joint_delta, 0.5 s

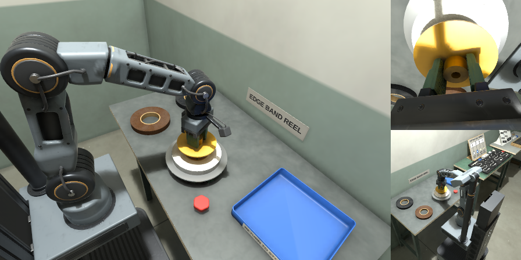R joints 12 2 113 0 65 -126, 419 -76 939, 0 0 -100, -92 -40 0, 35. Torso joints 359. Base. Camera 136 -482 1421, 42 62 -67, 84 -55 2

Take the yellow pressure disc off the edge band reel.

R393595348500559607465 B500500500
